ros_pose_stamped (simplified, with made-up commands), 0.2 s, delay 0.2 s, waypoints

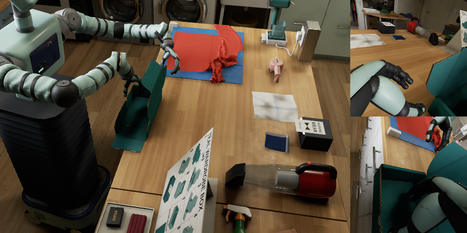R 446 81 997, -13 -16 -98, 58 79 -20, 60, tips 12 3 105, 18 76 105, 3 76 105. L 537 271 1020, -13 -79 -60, -99 9 10, 39, tips 13 -14 104, 18 -66 105, 4 -66 105. Base. Camera 1010 -1021 1966, -23 70 -67, 94 33 2
right_pose: {position: {x: 0.4457, y: 0.0811, z: 0.9967}, orientation: {x: -0.312, y: -0.945, z: 0.095, w: 0.035}}
right_gripper: {position: 0.0603}
right_thumb: {thumb_x: 0.0124, thumb_y: 0.0029, thumb_z: 0.1047}
right_index: {index_x: 0.0177, index_y: 0.0756, index_z: 0.1054}
right_middle: {middle_x: 0.0032, middle_y: 0.0762, middle_z: 0.1055}
left_pose: {position: {x: 0.5366, y: 0.2708, z: 1.0202}, orientation: {x: 0.622, y: -0.643, z: 0.266, w: 0.359}}
left_gripper: {position: 0.0391}
left_thumb: {thumb_x: 0.0127, thumb_y: -0.0143, thumb_z: 0.1042}
left_index: {index_x: 0.0177, index_y: -0.0661, index_z: 0.1052}
left_middle: {middle_x: 0.0035, middle_y: -0.0659, middle_z: 0.1049}
base: {forward: 0.0000, left: 0.0000, turn_left: 0.000}

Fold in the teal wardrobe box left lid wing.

right_pose: {position: {x: 0.4510, y: 0.0657, z: 0.9951}, orientation: {x: -0.439, y: -0.888, z: 0.120, w: 0.063}}
right_gripper: {position: 0.0607}
right_thumb: {thumb_x: 0.0125, thumb_y: 0.0030, thumb_z: 0.1047}
right_index: {index_x: 0.0176, index_y: 0.0759, index_z: 0.1054}
right_middle: {middle_x: 0.0033, middle_y: 0.0766, middle_z: 0.1055}
left_pose: {position: {x: 0.5367, y: 0.2709, z: 1.0200}, orientation: {x: 0.622, y: -0.643, z: 0.266, w: 0.359}}
left_gripper: {position: 0.0417}
left_thumb: {thumb_x: 0.0127, thumb_y: -0.0121, thumb_z: 0.1043}
base: {forward: 0.0003, left: 0.0001, turn_left: 0.000}
